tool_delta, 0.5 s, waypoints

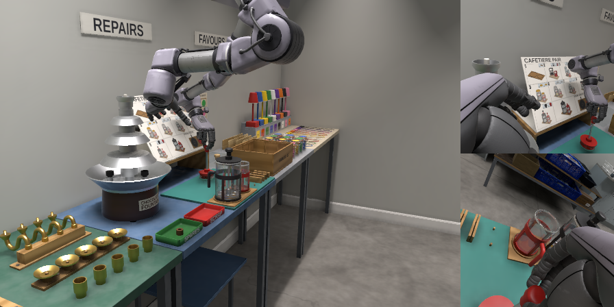R -98 346 1613, 0 100 0, 63 -1 -77, 15, tips 15 32 123, 22 61 125, 5 62 125, -11 40 63, -27 38 58. L -166 152 1149, 38 68 63, 69 25 -68, 96, tips 15 10 124, 26 -103 125, 5 -104 125, -16 -104 121, -39 -101 104. Base. Camera 513, 0 23 97, 100 -1 0

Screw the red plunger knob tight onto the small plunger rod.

R500502505501500594485t506540479i498479491m500480490r500500495l500500497 L500500500500500500500t500500500i500498500m500500500r500500500l499500500 B500500500
